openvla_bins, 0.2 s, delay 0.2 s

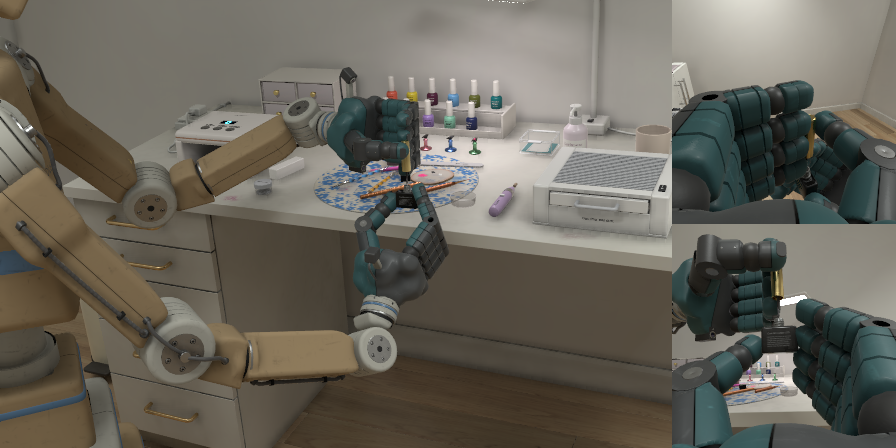R 125 -26 1570, 28 -86 42, 92 12 -36, 31, tips 0 -35 180, 43 22 183, 14 22 183, -14 22 183, -43 22 183. L 131 -136 1561, 70 21 -68, -71 29 -64, 4, tips 0 45 180, 43 15 161, 14 15 161, -14 15 161, -43 15 161. Camera 719, -9 -91 -40

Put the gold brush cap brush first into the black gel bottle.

128 128 128 128 128 128 26 128 128 128 128 128 128 128 128 128 128 128 128 128 128 128 128 132 129 128 128 128 0 128 128 128 128 128 128 128 128 128 128 128 128 128 128 128
